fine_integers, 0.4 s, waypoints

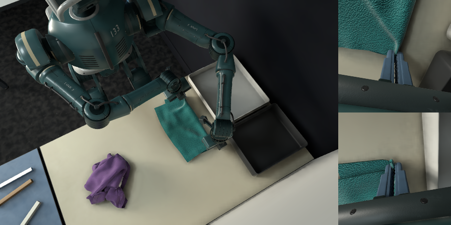R 303 240 786, 1 32 -95, 1 95 32, 5. L 568 240 785, 0 -1 -100, 1 100 -1, 4. Base. Camera 747 -44 1807, -36 17 -92, 47 88 -2
30251,23991,78621,96,30943,5106,471,56774,23953,78523,-176,-31403,134,413,0,0,0

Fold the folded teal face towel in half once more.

30299,24349,78916,111,31071,4694,2771,56768,24428,78791,-39,-31472,-29,2813,-56,1,-1
